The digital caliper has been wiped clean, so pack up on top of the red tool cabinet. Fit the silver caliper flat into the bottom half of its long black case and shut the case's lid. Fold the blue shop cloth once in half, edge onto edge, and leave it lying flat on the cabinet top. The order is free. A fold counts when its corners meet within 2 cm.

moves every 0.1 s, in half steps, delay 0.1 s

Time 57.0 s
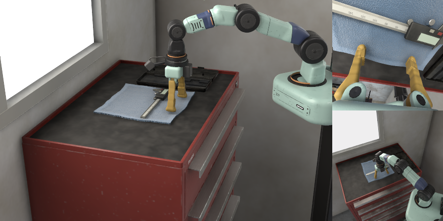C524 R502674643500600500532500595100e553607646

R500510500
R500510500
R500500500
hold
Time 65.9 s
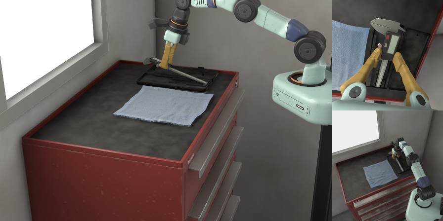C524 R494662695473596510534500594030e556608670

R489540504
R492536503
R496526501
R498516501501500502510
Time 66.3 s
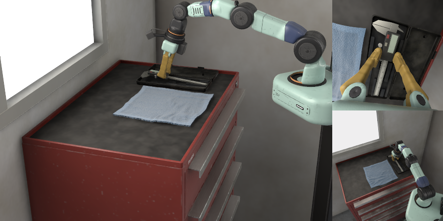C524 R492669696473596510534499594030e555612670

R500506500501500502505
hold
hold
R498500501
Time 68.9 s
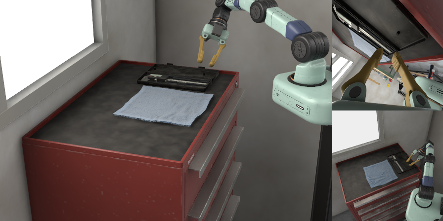C524 R530661703464569437593530480024e577616697

R543502525455544489500
R528512518471528491500
R514520508485514495500
R503516501
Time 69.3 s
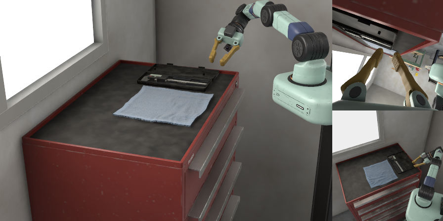C524 R538663707451553431585513450024e584621701

hold
hold
hold
R498510501503502501500
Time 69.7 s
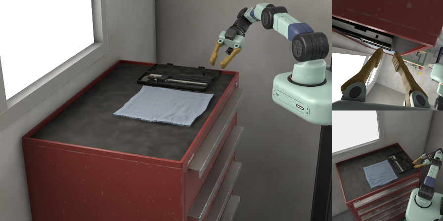C524 R538664707450553431585512448024e584622701

R496520501501504504500
R497524499
R499524496
R496522495
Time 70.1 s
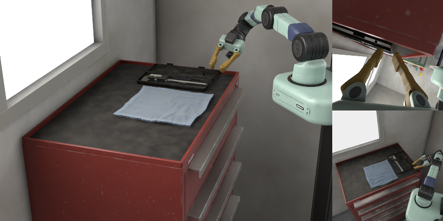C524 R538669707448552432584514447024e584622701

R497518497
R499510498
hold
hold
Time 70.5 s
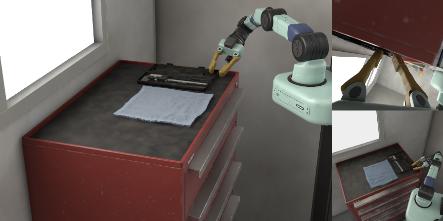C524 R537671706448552432584514447024e584623701

R500500500502500499476
hold
hold
hold
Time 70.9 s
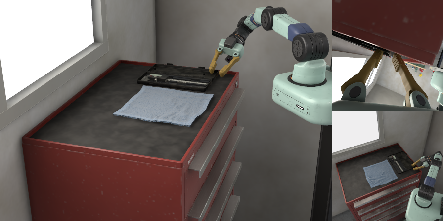C524 R537671706448553433584514447024e584623701

hold
hold
hold
hold
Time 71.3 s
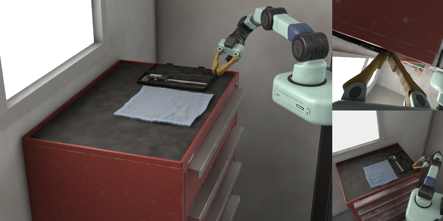C524 R537671706449553433584514447002e584623701

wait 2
R500494500508502497500
R500488500519502495500
R499482498533500490500
R499478496543500484500
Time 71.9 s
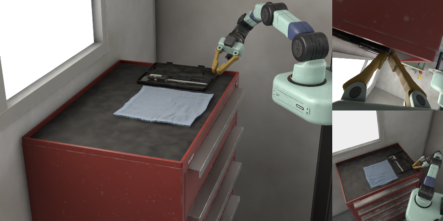C524 R537670706449559437584516448002e584616700

R497472492553500483500
R498470488559500480500
R496472484563500479500
R495474481564500477500
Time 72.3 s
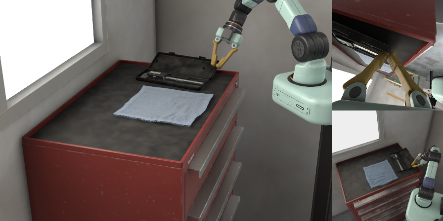C524 R537664704461587469587524457002e583589680

R494476477564498477500
R492478477565498478500
R491482476563498479500
R490486474561498480500
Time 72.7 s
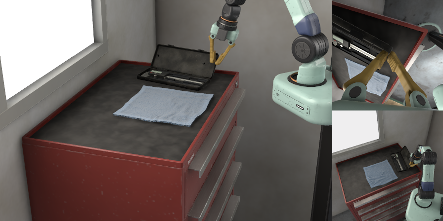C524 R535660699478596515592525470002e585580662

R490492472563500479500
R487496471565500480500
R486498473563498481500
R487500475560500482500
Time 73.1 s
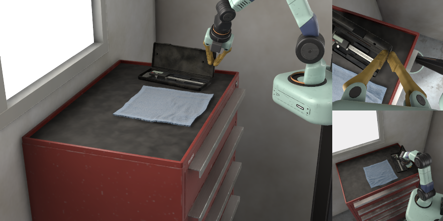C524 R533658693492581558596521483000e577582652

R490502478552500485500
R493504486538500488500
R498502494
R500500500504500499500
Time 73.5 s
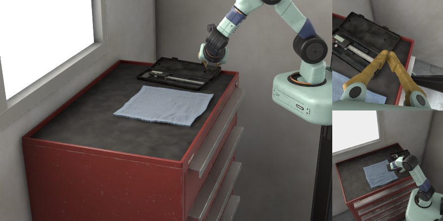C524 R531659689499559581598516489000e568588646

hold
hold
R497500499
R489504493492502501500
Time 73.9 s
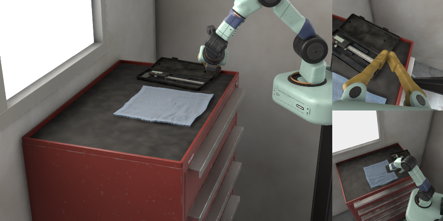C524 R531659689500558582598516489000e567588645

R481506490481506501500
R476510486473510501500
R470512483468510501500
R468512482467510502500
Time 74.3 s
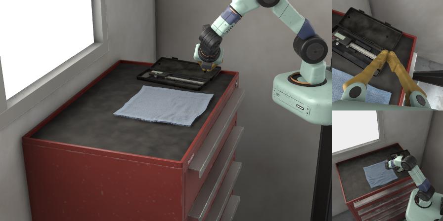C524 R527660686503569572597514482000e565590647

R467510480467510504500
R467510480467508504500
R467510480467508502500
R467510480467510502500
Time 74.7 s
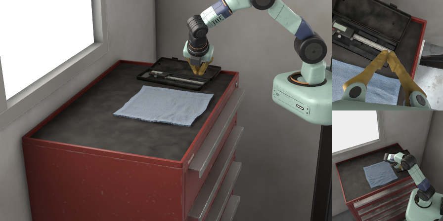C524 R520662682507585552595510472000e562593651

R467510480467510504500
R467510480467510504500
R468510482467510504500
R476512486475506503500
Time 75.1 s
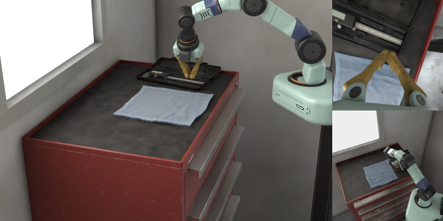C524 R513665678509595529593503462000e557600655

R484516491484504502500
R492518495
R497520499
R500520500
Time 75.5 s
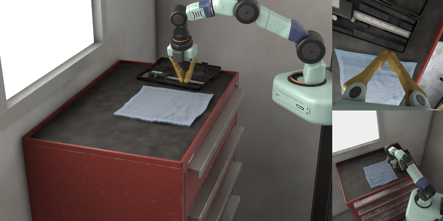C524 R510668676509598519592500460000e554604657

R500520500
R500518500
R500516500
hold
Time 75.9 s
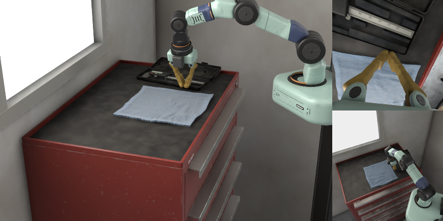C524 R510672676509598519592500460000e554605657

hold
hold
R501488502
R501470502
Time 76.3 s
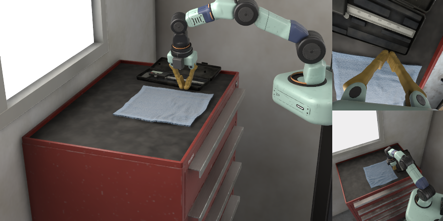C524 R510672676509598519592500460000e554605657

R500450500498500501500
R505442502494500502524
R520454520481502511500
R538472539468504518500
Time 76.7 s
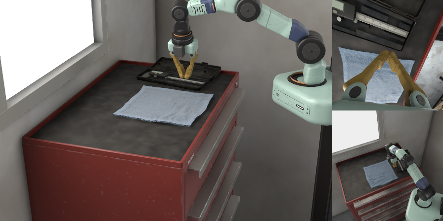C524 R511661677505599513591501460001e558599659

R551486552460506523500
R555496557457506527500
R555500557457506527500
R552500555456506525500
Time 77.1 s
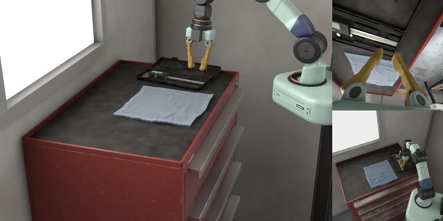C524 R523660689485597481589505455024e572590671

R552500555456506525500
R553500557457506527500
R552498555457506527500
R548500550461504523500
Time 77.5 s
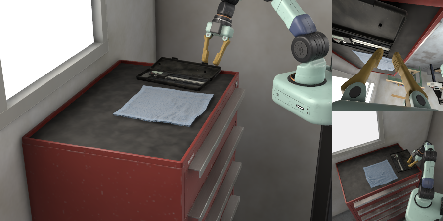C524 R534659701465581452585506448024e580597687

R531512533476502515500
R514522514489500506500
R503516501
R499506498499500498500
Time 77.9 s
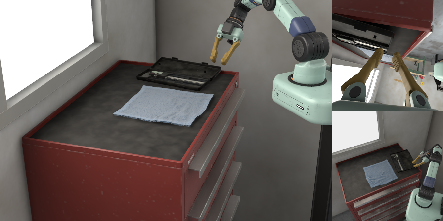C524 R539662706459572444584507447024e583605694

hold
hold
R501510502493500505500
R499520503484500510500
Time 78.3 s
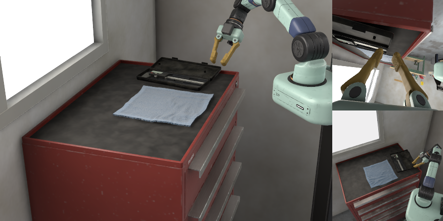C524 R539663706458570442584506446024e583606695

R496528501484500510500
R497530499488500509500
R497526499
R499522496
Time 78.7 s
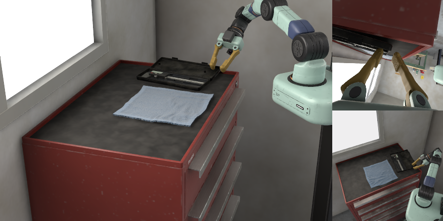C524 R538669706454562436584506446024e583615699

hold
R500504500
hold
R500502500500500500476
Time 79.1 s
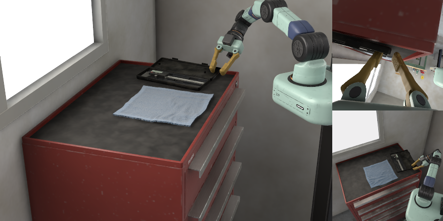C524 R538670705454562436584507446024e583615699

hold
hold
hold
hold
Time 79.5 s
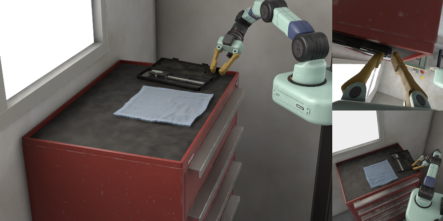C524 R538670705454562436584507446002e583615699

hold
hold
hold
R500496500507500495500
R499490498516500490500
